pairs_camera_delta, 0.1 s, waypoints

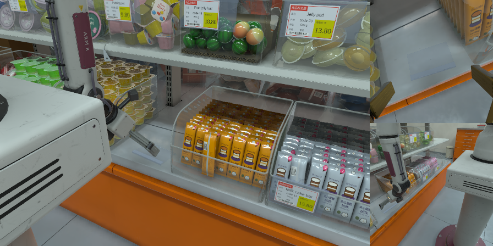R -144 62 878, 33 47 82, 77 37 -53, 144. Camera 554, 0 -88 -48

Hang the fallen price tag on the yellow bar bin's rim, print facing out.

position x=+5 y=+31 z=+26 rotation rx=+3.2 ry=-1.0 rz=-9.6
